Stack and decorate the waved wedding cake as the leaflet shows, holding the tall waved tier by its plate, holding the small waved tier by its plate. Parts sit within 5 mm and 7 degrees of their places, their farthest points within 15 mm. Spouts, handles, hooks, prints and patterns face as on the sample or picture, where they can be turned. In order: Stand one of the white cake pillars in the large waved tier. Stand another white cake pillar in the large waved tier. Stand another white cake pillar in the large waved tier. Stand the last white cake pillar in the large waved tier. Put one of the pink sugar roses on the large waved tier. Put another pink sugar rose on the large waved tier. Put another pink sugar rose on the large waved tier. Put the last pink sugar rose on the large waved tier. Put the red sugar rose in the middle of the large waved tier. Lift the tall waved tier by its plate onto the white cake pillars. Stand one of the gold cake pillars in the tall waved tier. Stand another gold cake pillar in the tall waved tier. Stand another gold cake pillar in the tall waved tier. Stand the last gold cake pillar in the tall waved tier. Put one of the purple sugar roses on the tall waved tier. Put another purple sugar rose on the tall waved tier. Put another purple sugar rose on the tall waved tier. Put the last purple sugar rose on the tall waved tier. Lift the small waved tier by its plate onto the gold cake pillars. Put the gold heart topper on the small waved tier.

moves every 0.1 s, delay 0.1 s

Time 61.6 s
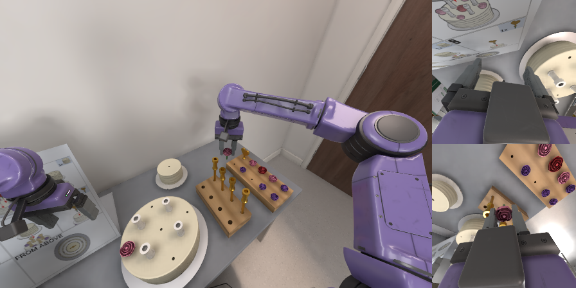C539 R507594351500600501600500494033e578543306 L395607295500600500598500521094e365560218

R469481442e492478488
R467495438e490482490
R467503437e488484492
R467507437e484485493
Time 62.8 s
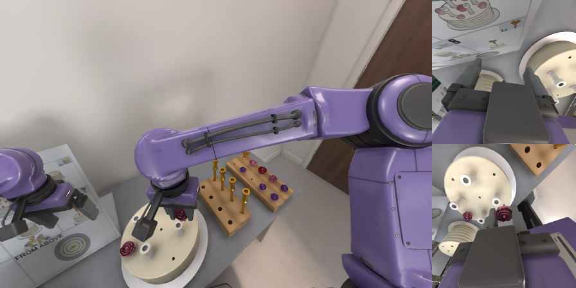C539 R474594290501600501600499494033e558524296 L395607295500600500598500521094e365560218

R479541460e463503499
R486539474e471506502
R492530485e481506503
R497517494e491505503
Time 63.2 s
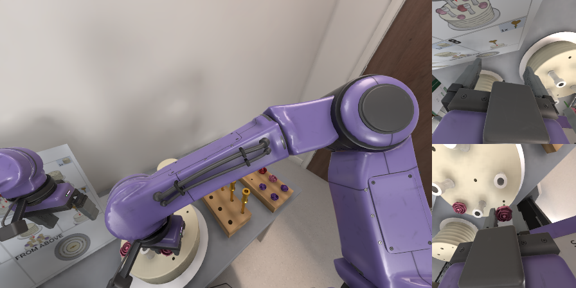C539 R468607277501600500600499494033e545524295 L395607295500600500598500521094e365560218

R499508498
hold
hold
hold
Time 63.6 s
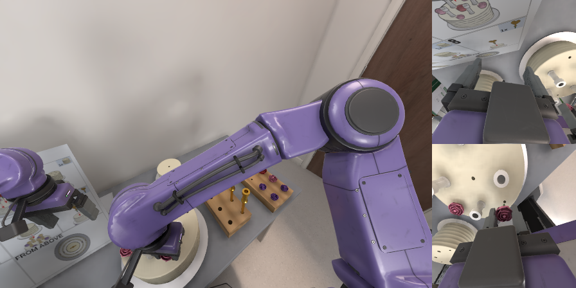C539 R467610276500600500600500494033e543525296 L395607295500600500598500521094e365561218

R501503499
R502507499500499500500
R502511499
R501514499
R500515500
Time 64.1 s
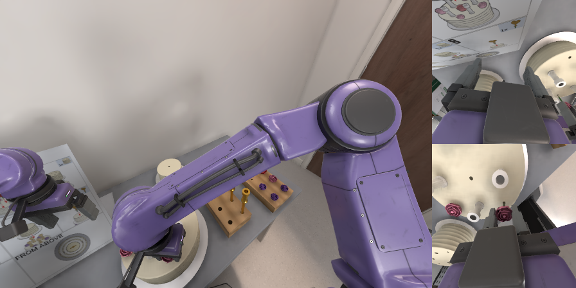C539 R467612276500600500600500494033e542526296 L395607295500600500598500521094e365561218

R500516500
R501516500e495507504
R501516500e495507505
R500514500e496506504
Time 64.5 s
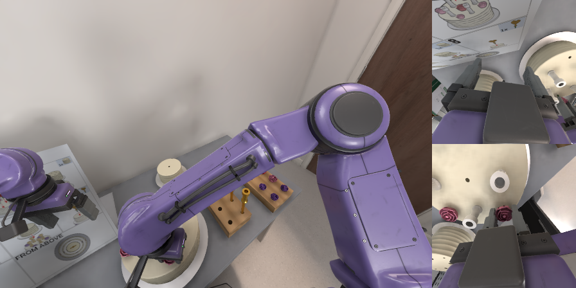C539 R467618276500600500600500495033e541527297 L395607295500600500598500521094e364560218

R500511500e496504502
R500508500
hold
hold
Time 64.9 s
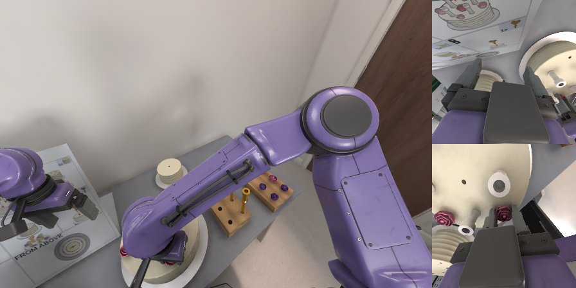C539 R467621276500600500600500495033e539528298 L395607295500600500598500521094e365560218

hold
hold
R500500499500500500512
hold
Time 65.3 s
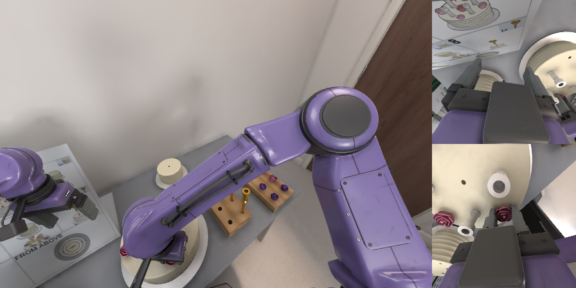C539 R467621276500600500600500495034e539528298 L395606295500600500598500521094e365560218

hold
R500499500
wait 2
R500498500
R500493500
R500485500
